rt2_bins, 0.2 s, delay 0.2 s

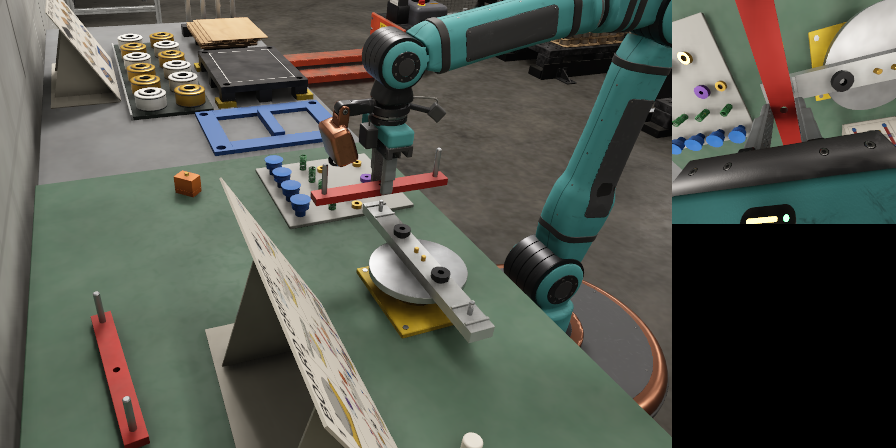R 499 -13 134, 0 0 -100, 1 100 0, 30. Base. Camera 941 796 632, -34 -77 -54, -92 38 4

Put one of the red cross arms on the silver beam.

0 128 128 128 128 128 128 255 128 128 128
